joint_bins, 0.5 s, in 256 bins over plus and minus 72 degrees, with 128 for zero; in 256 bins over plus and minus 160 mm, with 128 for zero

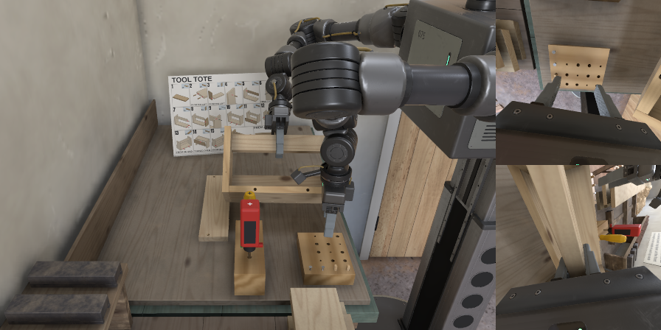R joints 72 51 -93 118 -35 2 153, 447 -124 201, 6 75 -66, 5 66 75, 20. L joints 97 12 -124 130 -59 -14 10, 355 134 149, 0 0 -100, -21 -98 0, 64. Torso joints 839. Base. Camera 585 860 741, -4 -86 -51, -100 4 1

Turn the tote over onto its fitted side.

96 131 129 115 169 154 102 0 128 128 128 128 128 128 128 148 128 128 128 128
